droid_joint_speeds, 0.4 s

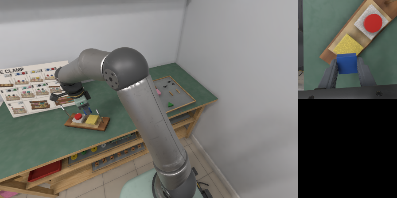R joints -18 28 16 91 -8 63 -67, 508 272 895, 0 0 -100, 97 24 0, 33. Torso joints 380. Base. Camera 7 118 1393, 64 -28 -72, -39 -92 0

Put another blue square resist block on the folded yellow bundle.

[-0.02, 0.12, -0.02, 0.12, -0.04, -0.23, 0.03, 0.79, 0.000, 0.000, 0.000, 0.000]
